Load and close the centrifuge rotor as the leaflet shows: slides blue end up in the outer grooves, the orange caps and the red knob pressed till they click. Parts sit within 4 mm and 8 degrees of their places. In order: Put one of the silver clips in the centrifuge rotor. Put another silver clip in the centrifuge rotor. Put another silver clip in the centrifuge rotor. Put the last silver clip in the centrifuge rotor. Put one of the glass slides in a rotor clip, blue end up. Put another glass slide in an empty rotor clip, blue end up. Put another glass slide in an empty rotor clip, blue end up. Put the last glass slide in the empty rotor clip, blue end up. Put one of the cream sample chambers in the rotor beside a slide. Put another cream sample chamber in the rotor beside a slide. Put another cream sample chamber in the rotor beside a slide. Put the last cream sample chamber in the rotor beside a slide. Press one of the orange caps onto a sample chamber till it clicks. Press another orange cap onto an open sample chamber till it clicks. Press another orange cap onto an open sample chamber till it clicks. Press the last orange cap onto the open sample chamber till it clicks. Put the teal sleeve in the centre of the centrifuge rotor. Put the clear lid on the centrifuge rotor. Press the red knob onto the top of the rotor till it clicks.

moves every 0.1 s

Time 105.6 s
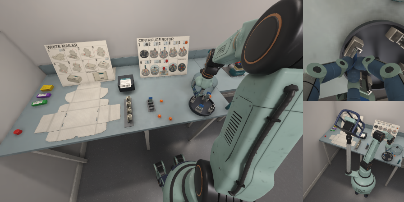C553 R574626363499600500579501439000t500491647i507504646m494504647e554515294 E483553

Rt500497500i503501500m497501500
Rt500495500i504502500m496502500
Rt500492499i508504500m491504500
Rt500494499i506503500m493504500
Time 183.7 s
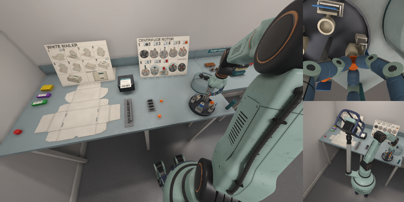C553 R593623361508600505585490552009t500488645i511506647m488507647e557514291 E483553

R499505501
R499504501
R499503500
R500503500
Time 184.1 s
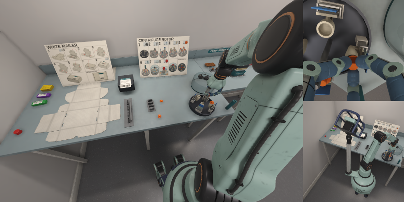C553 R593624361508600505585490552009t500488645i511506647m488507647e557514292 E483553

R500504500
R500506500
R500507500
R500510500
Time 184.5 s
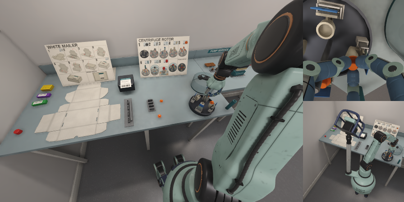C553 R593625362509599506585490552010t500488645i510506646m488507646e558515293 E483553

R501511501t500511495i483491490m517491490
hold
R501507501
R501501501
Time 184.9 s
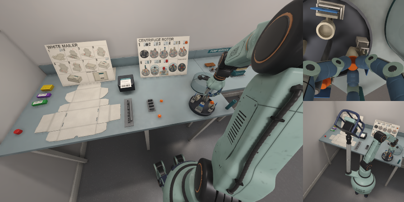C553 R593625362509599506585490552010t500488645i510506646m488506646e558515293 E483553

R501499501
hold
hold
Rt500507496i487492492m513492492
R500500500t500503499i496497498m505497498
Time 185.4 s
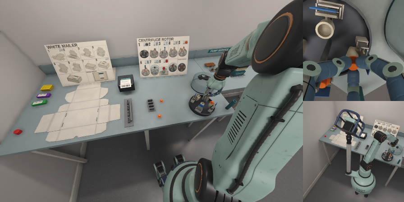C553 R593625362508600505585490552009t500488645i510506647m488507647e558515293 E483553

Rt500499500i501501500m499501500
Rt500497500i503502500m497502500
R500500500t500497500
Ri502501500m498501500
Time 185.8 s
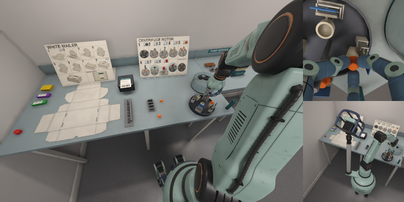C553 R593625361508600505585490552015t500485645i512508647m485509647e558515292 E483553

Ri503502500
R500500499t500499501i503501500
Rt500498501
Ri501500500
R499500500
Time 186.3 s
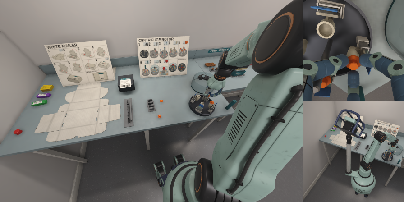C553 R593625361508600505585490552019t500483646i516509647m485509647e558515292 E483553

hold
hold
R500488500
R497477500500497500500
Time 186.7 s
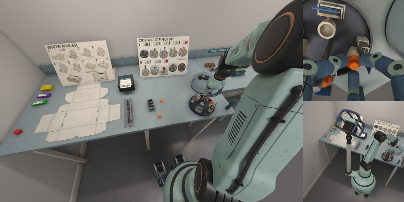C553 R593623361508600505585490552020t500483646i516509647m485509647e557514291 E483553

R477478500499486501500
R455488501499475501500
R442495502499469501500
R439501502498466502500
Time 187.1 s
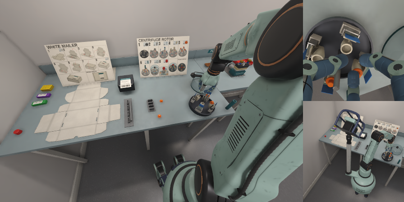C553 R577617362506600507564491577020t500483646i516509647m485509647e552511286 E483553

R439505502497465502500
R439507502497465502500
R440510502498466501500
R439512502498466501500
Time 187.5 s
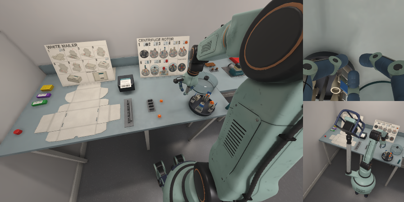C553 R550620362502600504517496598020t500483646i516509647m485509647e546511286 E483553

R440515502498466501500
R442518503498468501500
R449522502498472500500
R458525502498476500500
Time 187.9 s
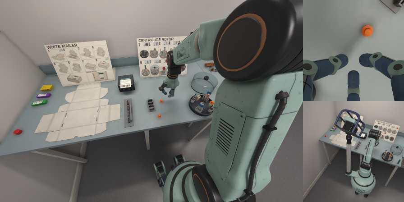C553 R525627363501600501470499595020t500483646i516509647m485509647e539515292 E483553

R472524501499484501500
R487519500500493501500
R495511500500497501500
hold
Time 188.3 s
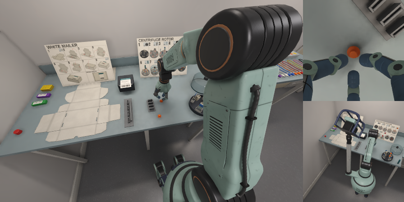C553 R517635363500600500455500589020t500483646i516509647m485509647e535519298 E483553

hold
R501500500
hold
hold
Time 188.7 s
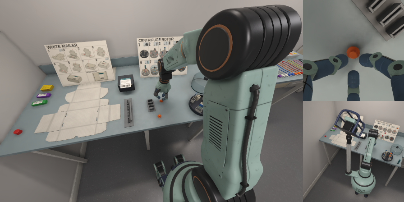C553 R517636363500600500455500589020t500483646i516509647m485509647e536519298 E483553

R500507500t500496500i503501500m497501500
R500515499
R499517499i502501500m498501500
R499515500
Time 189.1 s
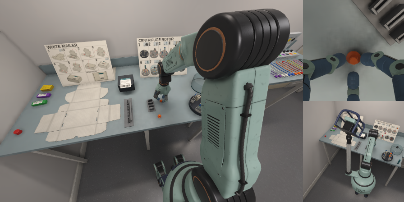C553 R517641363500600500455500589025t500479646i518510647m482510647e535521300 E483553

R500509500
hold
hold
hold
Rt500505500i495498500m505497500
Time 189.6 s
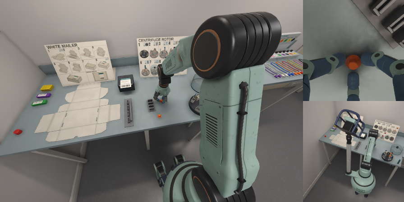C553 R517643363500600500455500589026t500479646i518510647m482510647e534521301 E483553

hold
Rt500505500i495497500m505497500
Rt500505500i495497500m505497500
Rt500505500i495497500m505497500
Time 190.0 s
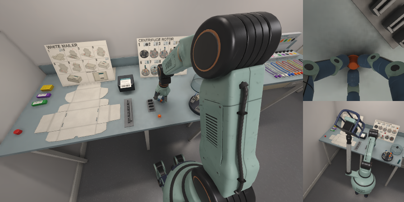C553 R517643363500600500455500589013t500485647i512507647m488507647e534521301 E483553

Rt500505500i495497499m506497499
Rt500503498i495497497m505497497
Rt500507495i489494493m511494493
Rt500512493i484490489m516491489
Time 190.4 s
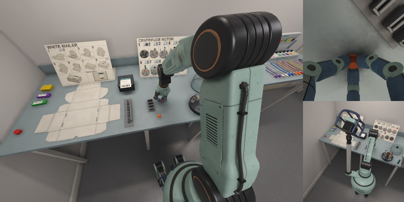C553 R517643363500600500455500589010t500486646i511506647m489506647e534521301 E483553

Ri483490489m517491489
R501494500t500512494
R502483500
R510468500
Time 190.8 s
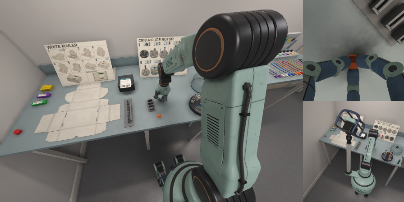C553 R518640363500600500455500589009t500487646i511506647m489506647e535520300 E483553

R522456498501499500500
R536453497502498500500
R548460497502498501500
R557469497502498501500
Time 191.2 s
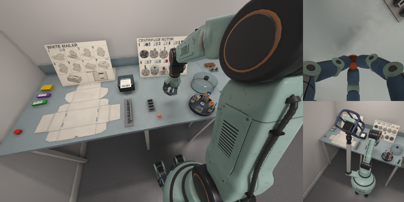C553 R532621362498600503453497588009t500487646i511506647m489506647e542512288 E483553

R563477496502497501500
R565486496502497501500
R565495496502497500500
R562503497502498500500
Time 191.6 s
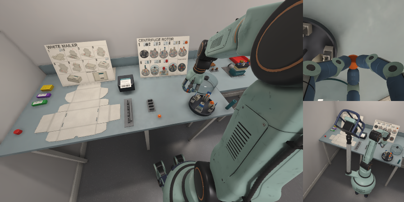C553 R556614361496600506450493586009t500487646i511506647m489506647e549510282 E483553

R555512497502498500500
R542517498501498500500t500511495i482491489m518491489
R525520499
R510516500501500499500
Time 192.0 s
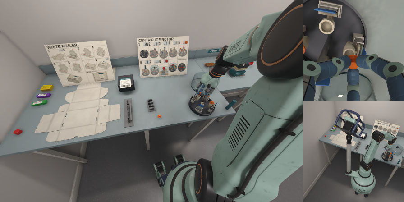C553 R578620360494600508447490584009t500487646i511506647m489506647e554512287 E483553

hold
R500501499
hold
hold
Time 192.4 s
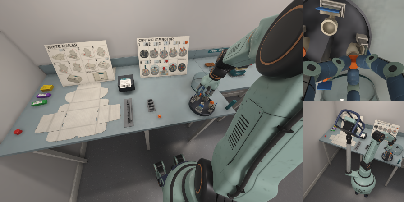C553 R579622360495600509447490584009t500487646i511506647m489506647e554512287 E483553

R499503500
R499505500500501500500
R499505500
R499504500
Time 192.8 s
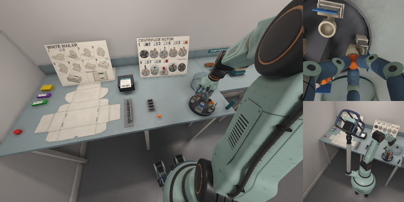C553 R578624360495600509448490585009t500487646i511506647m489506647e554512288 E483553

R500503500
R500503500
R500505500
R500507500
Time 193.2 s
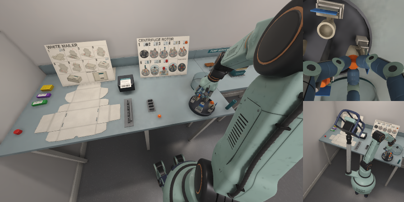C553 R578625360495600509448490585009t500487646i511506647m489506647e555512289 E483553

R500509500
R500511501
R499511501
R499509501
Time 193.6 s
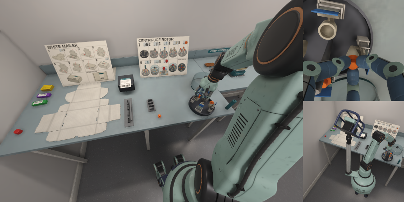C553 R579625360495599509448490585009t500487646i511506647m489506647e555513289 E483553

R499505501
R499500501
R499499501
hold
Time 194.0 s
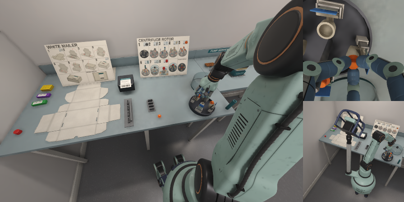C553 R578625360495600509448490585009t500488646i511507647m489506647e555513289 E483553

hold
Rt500506497i490494494m510494494
Rt500501500i499499500m501499500
R500500499t500498500i502501500m498501500
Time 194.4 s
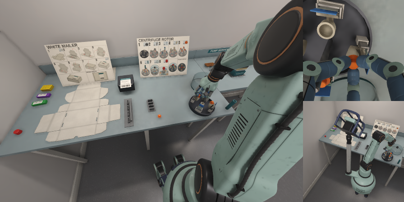C553 R578625360495600509448490585011t500487646i512507647m488507648e555512289 E483553

Rt500496500i504502500m496502500
hold
Ri503502500m497502500
Ri501501500
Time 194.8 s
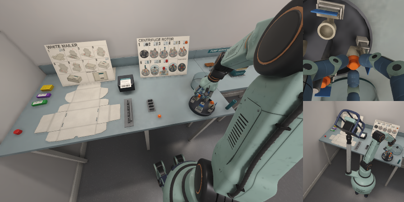C553 R578625359495600509448490585018t500484646i515509647m485508647e555512288 E483553

hold
Rm500500499
R500500499
Rt500499501
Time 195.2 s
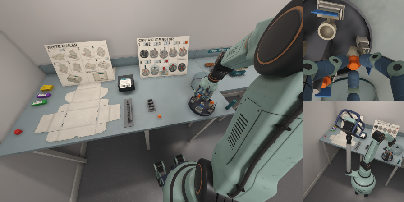C553 R578625359495600509448490585019t500483646i515509647m485509647e555512288 E483553

hold
hold
R500488500
R497477498500498500500
R480479491499485500500
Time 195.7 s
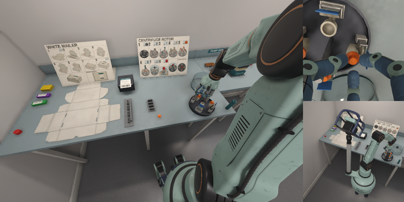C553 R578620359495600509447490584019t500482647i515509647m485509646e553511285 E483553

R461487485498472499500
R450495481498465498500
R447501479499462498500
R447505478499461499500
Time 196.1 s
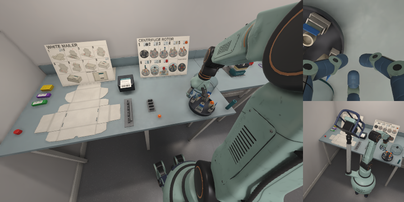C553 R558617351495600504413494549019t500482647i515509647m485509646e548508277 E483553

R446507479498461499500
R446509479499461498500
R447512479500462498500
R447515478500463498500
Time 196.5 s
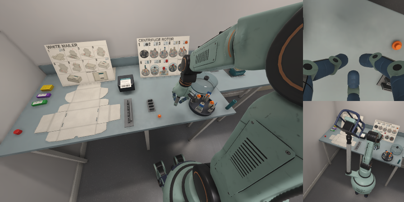C553 R535621341497600500400498493019t500482647i515509647m485509646e544506272 E483553

R448518479500463499500
R455522482500467499500
R464524486500474499500
R476523491500483500500
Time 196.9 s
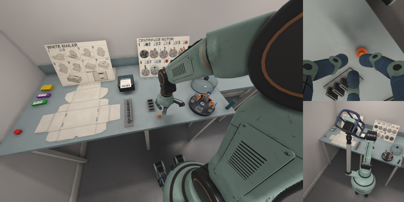C553 R516630333501600500415501447019t500482647i515509647m485509646e540508275 E483553

R487520495500491501500
R495511498
hold
hold
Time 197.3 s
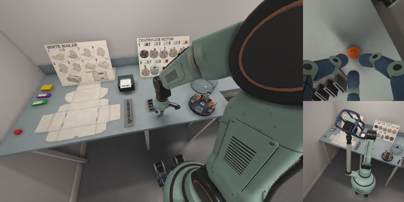C553 R512635332500600500420500440019t500482647i515509647m485509646e538509279 E483553

hold
R500508500t500497499i503501499m497502500
R500515499
R500517499t500497500
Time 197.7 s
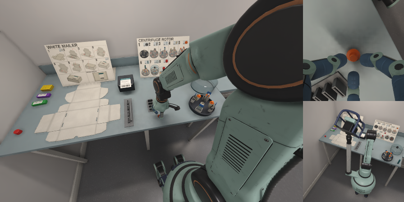C553 R512639332500600500420500440023t500480646i517510646m483510646e537510281 E483553

R500515500
R501509500
hold
R500500500
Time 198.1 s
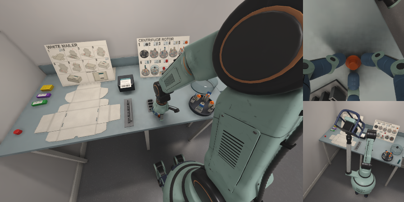C553 R513643332500600500420500440026t500479647i518510646m482511646e536511284 E483553

hold
Rt500505500i496498500m504498500
hold
Rt500505500m504498500
Rt500505500i496498500m504497500
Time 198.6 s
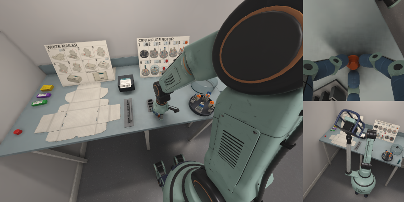C553 R513643332500600500420500440018t500484647i515509646m485509647e536511284 E483553

Rt500505500i496498500m504497500
Rt500505500i496498500m504497500
Rt500501500i498499500m501500500
Rt500505497i494496496m506496496
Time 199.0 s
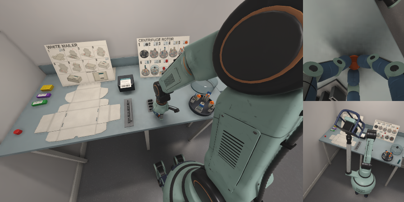C553 R513643332500600500420500440011t500488647i512507647m488507647e536511284 E483553

Rt500509495i488493493m512493493
Rt500513493i484490490m517490490
R500499500m517491490
R501490500t500511494
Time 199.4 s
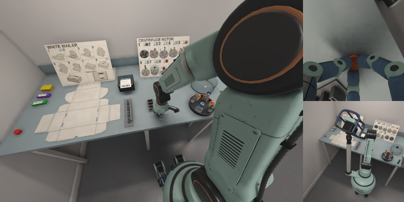C553 R513643332500600500420500440010t500489646i512507647m488507647e536511284 E483553

R504478501
R514465502m517491489
R525457505499501501500
R538459507499502501500
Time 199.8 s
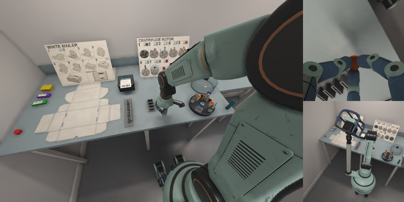C553 R519629333499600500420499441010t500489646i512507647m488507647e541507274 E483553

R547465509499502501500i483491489
R554473511498502501500
R558480511498502501500
R560486512499502501500
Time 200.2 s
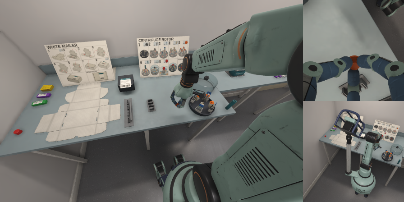C553 R541616337496600498418495443010t500489646i512507647m488507647e545505267 E483553

R562491512499502501500
R561498512498503501500
R561504513498503501500
R554511511499502501500
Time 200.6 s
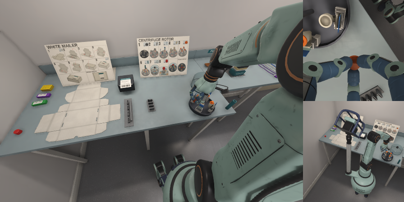C553 R567614342492600496416491447010t500489646i512507647m488507647e549507274 E483553

R543516508499501500500
R527518505499501499500
R514517503500501499500
R506511501
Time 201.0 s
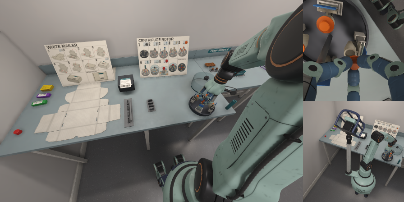C553 R579621345491599495415490448010t500489646i512507647m488507647e554510283 E483553

hold
R500501500t500509495i482491489m518491489
hold
hold
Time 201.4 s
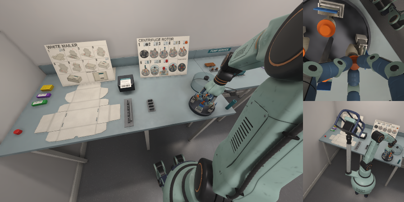C553 R580622345492600495415490448010t500489645i512507647m488507647e554510284 E483553

R500502501
R501505501
R501505501
R500504501
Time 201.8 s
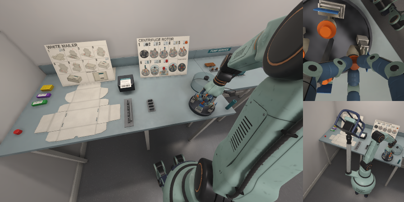C553 R580624345492600495415490448010t500489645i512507647m488507647e555511285 E483553

R500503500
R500503500
R500505500
R500507500
